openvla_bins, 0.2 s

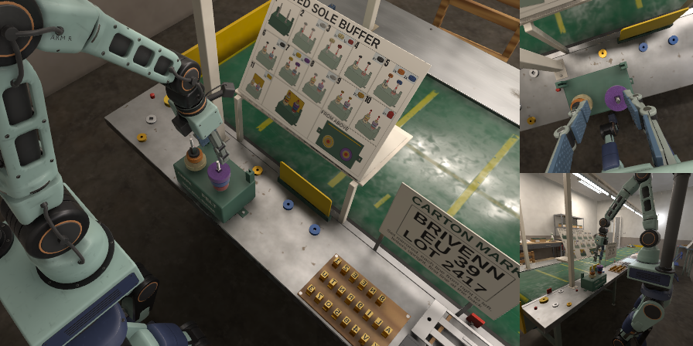R -112 -60 1047, 14 44 89, 69 60 -41, 62. Base. Camera 1060, 0 -57 -82

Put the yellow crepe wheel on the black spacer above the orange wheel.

111 101 142 126 126 129 115 128 128 128
